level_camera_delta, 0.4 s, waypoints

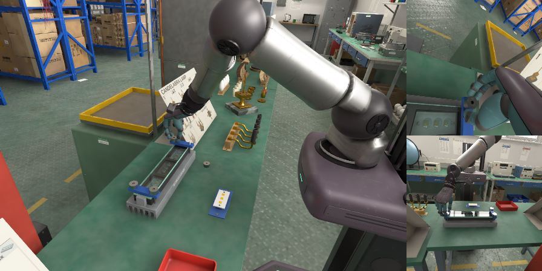R -91 461 798, 1 100 0, -75 0 66, 24, tips 15 26 124, 24 65 126, 7 65 125, -10 40 66, -21 40 59. Base. Camera 1376, 2 49 87, 100 -4 0

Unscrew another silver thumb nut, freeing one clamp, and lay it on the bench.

R500501501500467500481t500505500i500495500m500498500r500500499l501500499 B500500500
